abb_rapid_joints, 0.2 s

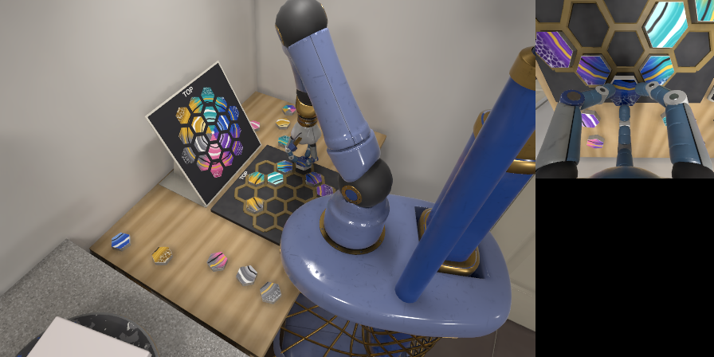R joints 31 33 -39 131 43 31 -53, 206 -305 68, 0 2 -100, 63 -77 -2, 34, tips 0 -24 146, 22 13 147, -22 13 147. Torso joints 579. Base. Camera 168 542 892, 12 -66 -74, -99 -17 -1
MoveAbsJ [31.0,32.8,-38.6,130.6,42.6,30.9,-52.9], vmax, fine, tool0;
g_MoveTo 34.1;
Set_thumb [0.0,-24.1,146.4];
Set_index [22.4,12.8,147.0];
Set_middle [-22.1,12.5,146.9];
Set_torso [578.8];
Set_base [0.0,0.0,0.0];

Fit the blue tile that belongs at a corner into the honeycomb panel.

MoveAbsJ [32.0,33.4,-37.6,130.7,43.9,29.5,-53.7], vmax, fine, tool0;
g_MoveTo 19.3;
Set_thumb [0.0,-13.6,142.6];
Set_index [6.9,3.8,139.9];
Set_middle [-7.8,4.6,140.5];
Set_base [0.1,-0.1,0.0];
